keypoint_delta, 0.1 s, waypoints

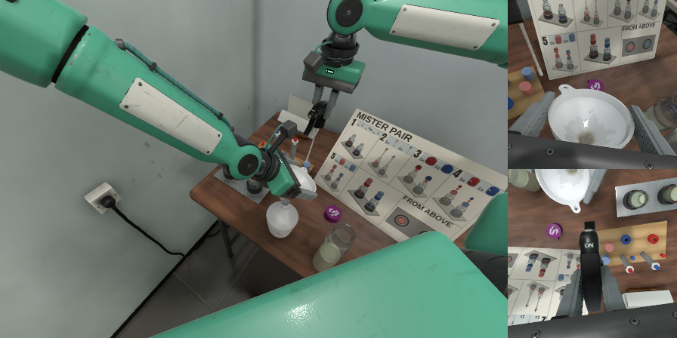R 165 304 445, 0 100 -1, -83 0 55, 21. L 118 417 323, 71 65 25, 31 2 -95, 91. Base. Head -18 49. Camera 667, 0 76 65, 100 0 0

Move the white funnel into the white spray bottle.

R499500500483501513519501489 L509518503500499505503500496 B500500500 E501499
